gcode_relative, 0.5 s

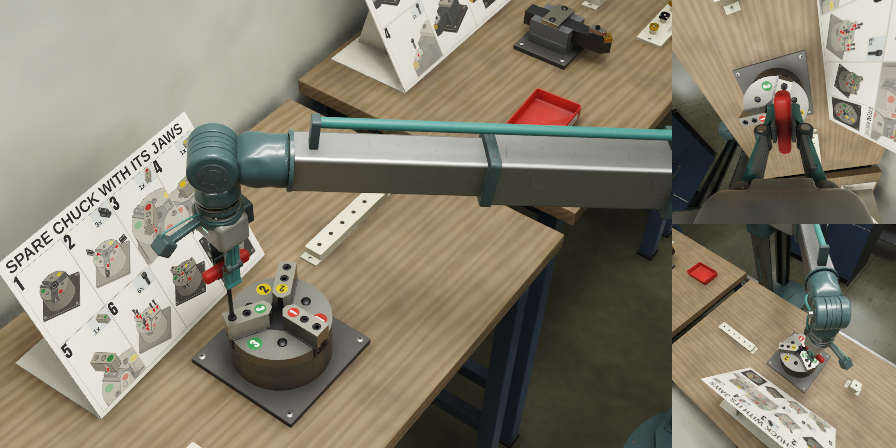R 668 -701 231, 0 0 -100, -21 -98 0, 14. Base. Camera 1376 56 1390, -55 -43 -72, -61 79 -1

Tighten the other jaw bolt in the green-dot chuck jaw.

G91 G1 X-0.1 Y0.0 Z-0.3 A0.0 B-0.1 C-13.7 S0.0
